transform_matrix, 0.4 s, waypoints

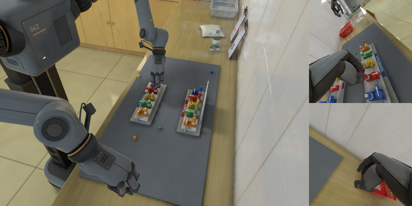R 611 -352 251, 1 1 -100, 100 3 1, 28, tips 17 24 123, 25 68 125, 6 69 124, -13 40 67. L 454 218 100, 1 -1 -100, -37 93 -2, 4, tips 17 -35 123, 24 -54 124, 6 -58 124, -14 -43 56. Base. Camera 786 -545 755, -29 66 -69, 92 40 0
right matrix: -0.032 0.999 0.008 0.611 0.999 0.032 0.007 -0.352 0.007 0.008 -1.000 0.251; gripper: 0.028; thumb: 0.017 0.024 0.123; index: 0.025 0.068 0.125; middle: 0.006 0.069 0.124; ring: -0.013 0.040 0.067
left matrix: -0.928 -0.373 0.013 0.454 -0.374 0.928 -0.012 0.218 -0.007 -0.016 -1.000 0.100; gripper: 0.004; thumb: 0.017 -0.035 0.123; index: 0.024 -0.054 0.124; middle: 0.006 -0.058 0.124; ring: -0.014 -0.043 0.056
base: 0.000 0.000 0.000

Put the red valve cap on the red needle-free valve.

right matrix: -0.032 0.999 0.008 0.611 0.999 0.032 0.007 -0.353 0.007 0.008 -1.000 0.251; ring: -0.013 0.040 0.066
left matrix: -0.927 -0.374 0.012 0.454 -0.375 0.927 -0.012 0.218 -0.007 -0.016 -1.000 0.090; gripper: 0.000; thumb: 0.017 -0.043 0.121; index: 0.024 -0.050 0.123; middle: 0.006 -0.053 0.122; ring: -0.013 -0.043 0.057
